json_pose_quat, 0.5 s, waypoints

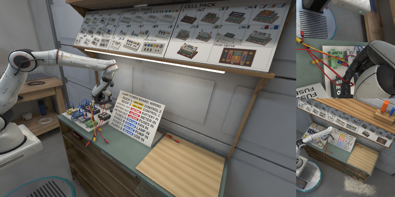R 573 -250 208, 39 -2 -92, -65 70 -29, 0, tips 24 56 154, 27 74 156, 9 64 89, -14 61 79, -31 59 72. Base. Camera -6 -978 662, 78 48 -40, 55 -83 6
{"arm": {"position": [0.573, -0.250, 0.208], "rotation": [0.182, -0.377, 0.904, -0.085], "gripper": 0.000, "thumb": [0.024, 0.056, 0.154], "index": [0.027, 0.074, 0.156], "middle": [0.009, 0.064, 0.089], "ring": [-0.014, 0.061, 0.079], "little": [-0.031, 0.059, 0.072]}, "base": [0.000, 0.000, 0.000]}

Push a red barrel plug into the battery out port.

{"arm": {"position": [0.530, -0.250, 0.391], "rotation": [0.273, -0.370, 0.867, -0.193], "thumb": [0.026, 0.067, 0.149], "index": [0.029, 0.063, 0.150], "ring": [-0.015, 0.061, 0.080]}}
